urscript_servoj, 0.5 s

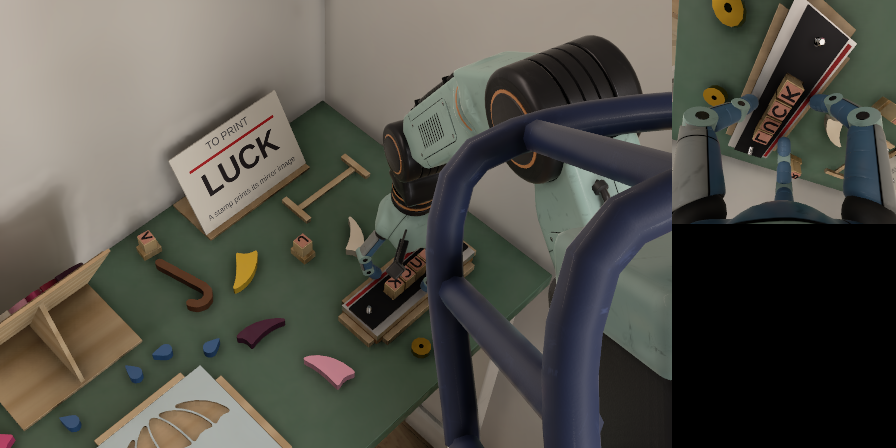R joints 15 34 107 5 32 -23, 454 -126 44, 1 1 -100, 100 6 1, 66, tips 0 -41 147, 36 21 146, -35 21 146. Torso joints 286. Camera -45 441 1152, 45 -39 -80, -65 -76 1
servoj([0.2652, 0.5985, 1.8648, 0.0862, 0.5509, -0.3998])
rq_move(136)
set_thumb([0.000, -0.041, 0.147])
set_index([0.036, 0.021, 0.146])
set_middle([-0.035, 0.021, 0.146])
set_torso([0.286])

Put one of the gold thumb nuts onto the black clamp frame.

servoj([0.3489, 0.4394, 2.0215, 0.0899, 0.5596, -0.5092])
rq_move(186)
set_thumb([0.000, -0.027, 0.147])
set_index([0.023, 0.014, 0.146])
set_middle([-0.024, 0.014, 0.146])
